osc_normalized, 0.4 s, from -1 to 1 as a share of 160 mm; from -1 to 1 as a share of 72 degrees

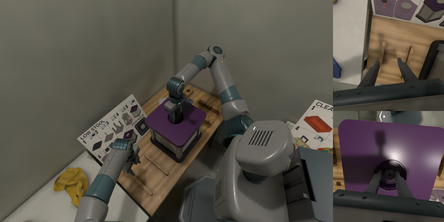R 397 -312 240, 0 0 -100, 46 89 0, 42. L 551 1 141, 0 0 -100, -7 -100 0, 60. Base. Camera 260 227 1018, 21 -58 -79, -96 -28 -5

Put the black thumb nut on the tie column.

[0.000, 0.006, 0.001, 0.004, 0.000, 0.620, 0.34, 0.000, 0.000, 0.000, 0.000, 0.000, 0.000, 0.06, 0.000, 0.000, 0.000]
